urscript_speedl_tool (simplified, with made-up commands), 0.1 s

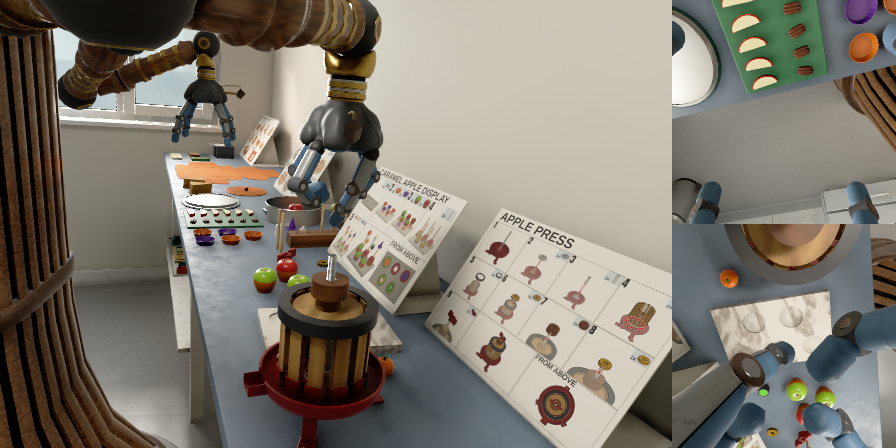R 16 197 728, 0 100 -1, -77 0 64, 15, tips 0 0 179, 34 0 132, 0 34 132, -34 0 132. L -408 192 1543, 0 100 0, 78 0 -62, 195, tips 0 110 179, 110 0 179, 0 -110 179, -110 0 179. Base. Camera 479, 3 28 96, 100 -9 0

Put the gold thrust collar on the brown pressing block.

right: speedl(in_tool([-0.181, 0.136, 0.074, 0.00, -0.01, -0.39]), a=5)
right: rq_move(235)
right: set_thumb([0.000, 0.000, 0.000])
right: set_index([0.000, 0.000, 0.000])
right: set_middle([0.000, 0.000, 0.000])
right: set_ring([0.000, 0.000, 0.000])
left: speedl(in_tool([0.000, 0.000, 0.000, 0.00, 0.00, 0.00]), a=5)
left: rq_move(0)
left: set_thumb([0.000, 0.000, 0.000])
left: set_index([0.000, 0.000, 0.000])
left: set_middle([0.000, 0.000, 0.000])
left: set_ring([0.000, 0.000, 0.000])
set_base([0.000, 0.000, 0.00])
